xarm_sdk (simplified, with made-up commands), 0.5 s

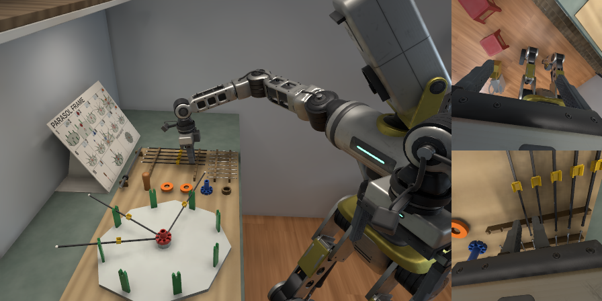R 317 -584 56, -12 6 -99, -45 -89 0, 20. L 282 199 322, 0 0 -100, 0 -100 0, 110. Base. Camera 650 372 701, -38 -77 -52, -90 43 3
right.set_servo_cartesian([317.3, -583.5, 55.8, -180.0, 8.0, -26.9])
right.set_gripper_position(156)
left.set_servo_cartesian([282.0, 198.7, 321.8, 180.0, 0.0, 0.1])
left.set_gripper_position(850)
base.move(0.0, 0.0, 0.0)

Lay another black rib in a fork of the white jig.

right.set_servo_cartesian([317.3, -583.9, 39.4, -180.0, 8.0, -26.9])
left.set_servo_cartesian([282.1, 198.6, 321.7, 180.0, 0.0, 0.1])
